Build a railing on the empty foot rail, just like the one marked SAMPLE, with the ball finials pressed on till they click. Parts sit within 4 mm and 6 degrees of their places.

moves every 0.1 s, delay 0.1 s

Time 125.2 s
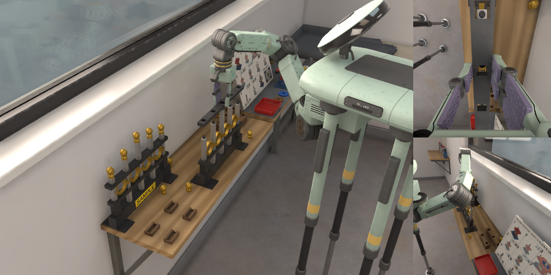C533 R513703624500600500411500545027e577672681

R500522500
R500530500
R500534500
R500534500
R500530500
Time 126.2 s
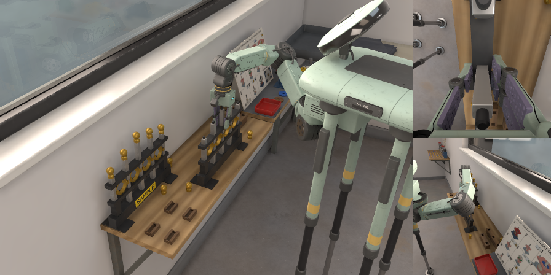C533 R513727624500600500411500546027e577682687

hold
R500502500500500500514
R500502500500500500512
hold
hold
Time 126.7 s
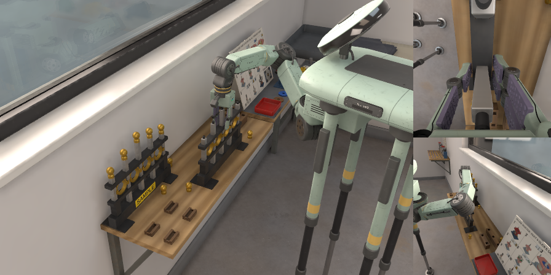C533 R513728624500600500411500546039e577682687

hold
hold
R500496500
R500488499
R497483495
R493483489
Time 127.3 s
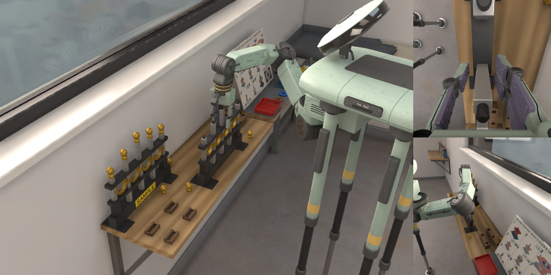C533 R513724623500600500411500546039e576680686

R491487486500498500500e478502493
R490492487501494500500e473510495
R487497490501489500500
R483498491502485500500
R481499494502482500500
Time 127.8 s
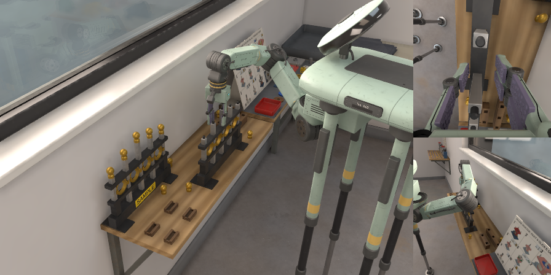C533 R506719616500600502404499529039e564682682

R479500497502481501500
R478503501501481501506
R477504503502481501500
R476507503502481501500
R477510502502481501500
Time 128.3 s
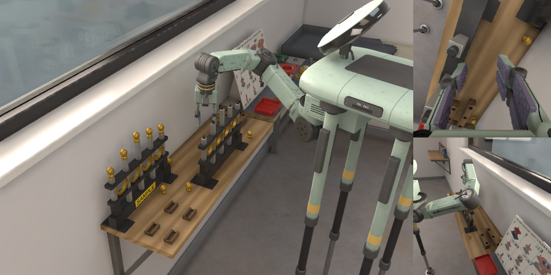C533 R495721617498600504400498498045e555686678

R478514502502481501500
R479516501502481501500
R480518501502481501500
R480519500502481501500
R480521500502481501500e495502497
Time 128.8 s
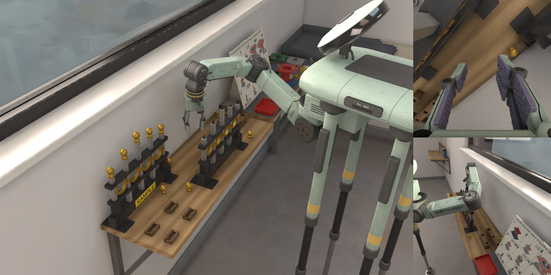C533 R484730617495600506407498464045e547693676

R481522500501481501500e496498496
R481521500501482502500e495505498
R481521500502482502500e491513498
R481523500502481501500e491515498
R482523499502481501500
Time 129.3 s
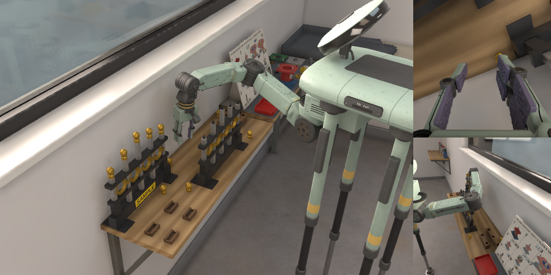C533 R474742617492599507425498434045e543696674

R482523500502481501500
R482523499502481501500
R483522499501482501500
R485520499501484501500
R487517499501488501500
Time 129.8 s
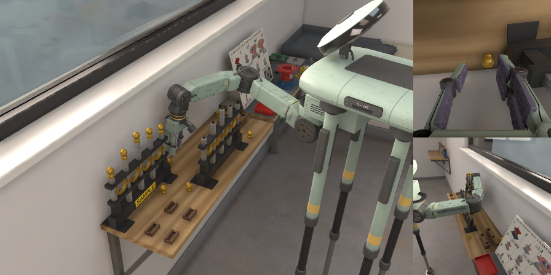C533 R464754616488599506453500412045e539703672

R488515499
R491511500
R496505500
hold
hold
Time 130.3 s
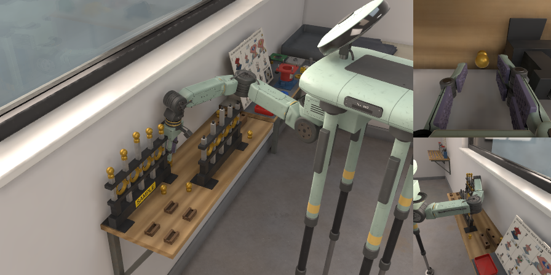C533 R461758616488599506455500411045e537706671

hold
R499508501
R499515501
R498518501
R498516502
R498513501
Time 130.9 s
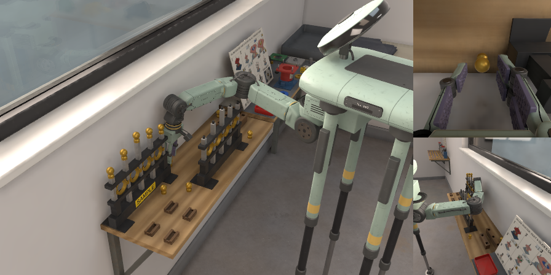C533 R460764617488599506455500411045e537709671

R499510501500499500500
R500505500
hold
R500500500
R500500500500500500460
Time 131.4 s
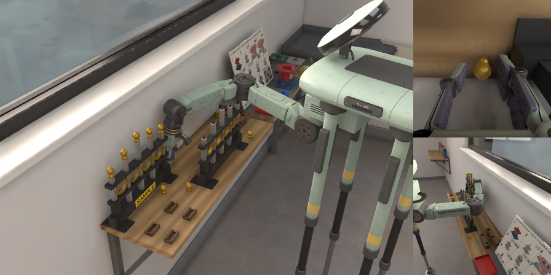C533 R460767617488599506456500410045e537710671

R500500500500500500460
R500500500500500500460
R500500500500500500460
R500500500500500500465
hold
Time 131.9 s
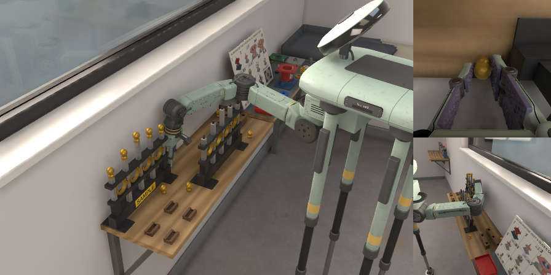C533 R460767617488599506456500410023e537710671

hold
hold
hold
hold
R500492500
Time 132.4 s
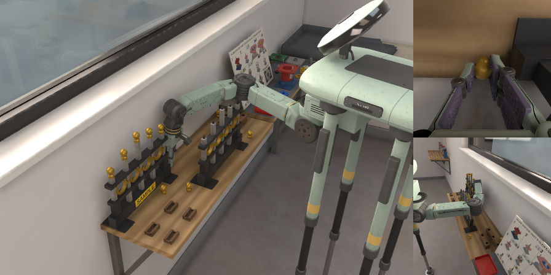C533 R460767617488599506456500410022e537710671

R502484501
R509477505
R516475509500501500500
R519475511500505500500
R521478511500510499500
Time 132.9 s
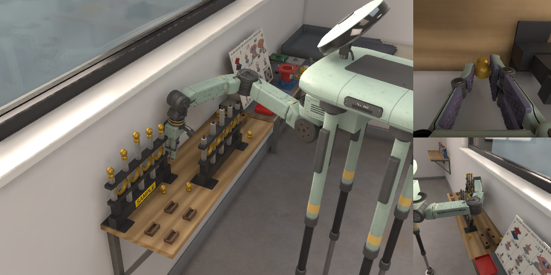C533 R466756620487599507453500412022e541705675

R522478513500514499500
R524478515500517499500
R524478515500519500500e517490510
R523478515500519500500e518490510
R523478516500519499500
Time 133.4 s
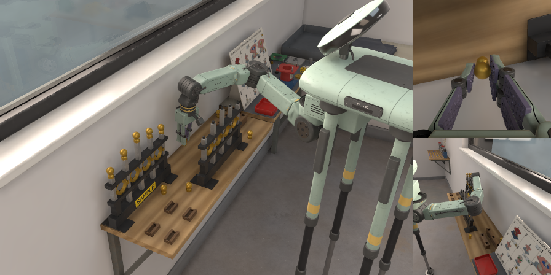C533 R479743628490599510426499432022e551698681

R523477515500519499500
R523477516500519499500
R524478516500519500500
R524478516500519500500
R524478516500519499500
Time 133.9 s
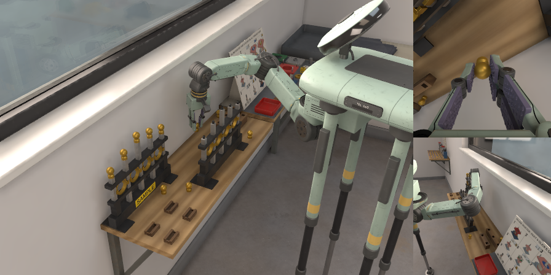C533 R490732636493599513409499459022e563690685

R524478516500519499500
R525478516500519499500
R525477516500519499500
R525478515500518500500
R525479515500519500500
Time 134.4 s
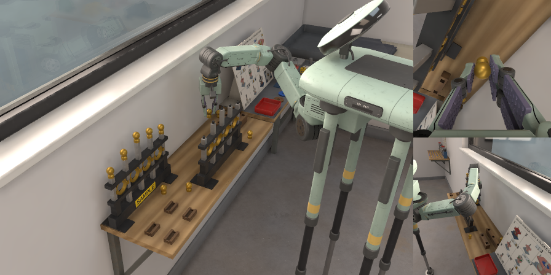C533 R503721645498599514400499492022e575683687

R526479515500519499500
R527480515500519499500
R528482514500519499500
R529486512500519500500
R529488512500519500500
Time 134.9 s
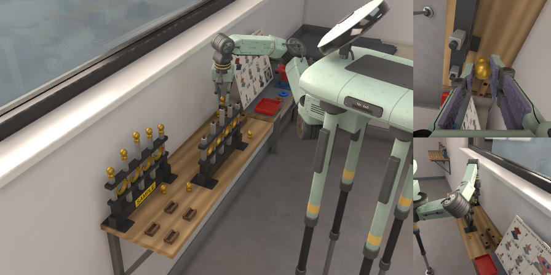C533 R518711652503599513404499527022e591677687

R527492511500517499500
R524495509500513499500
R521499507500508499500
R518501506
R511501503
